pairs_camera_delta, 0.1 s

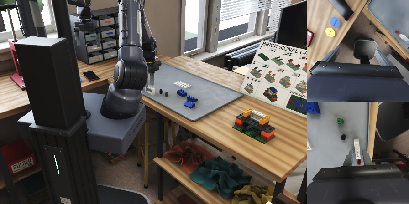R -22 -98 1515, 3 88 48, -74 34 -58, 28. L -350 -315 1497, 3 88 48, 96 12 -27, 110. Base. Camera 700, -3 -88 -48

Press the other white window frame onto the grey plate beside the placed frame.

R: position x=+1 y=+11 z=+6 rotation rx=+0.1 ry=+0.0 rz=+0.0 | L: position x=+0 y=+0 z=+0 | base forward=+0 left=+0 turn_left=+0.0
